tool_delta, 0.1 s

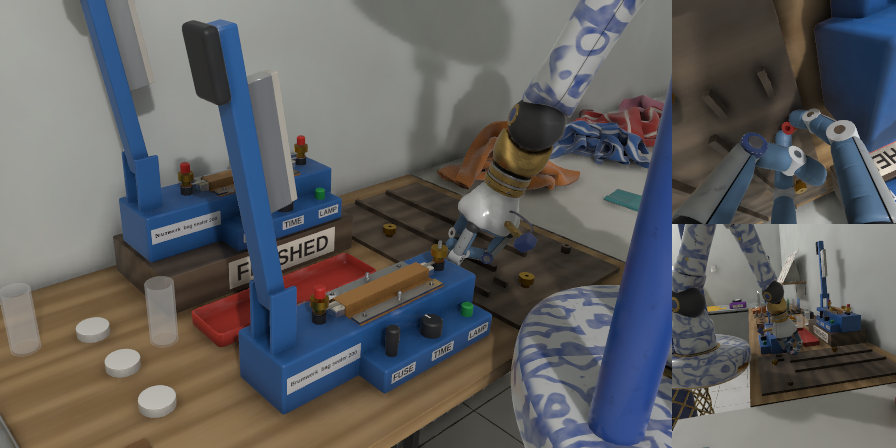R 202 504 899, -31 95 4, -94 -31 15, 23, tips 0 29 102, 13 7 148, -13 7 148. Base. Camera 528, 1 43 90, 100 -3 0

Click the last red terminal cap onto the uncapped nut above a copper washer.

R500500500500500500485t500500500i496500500m504500500 B500500500
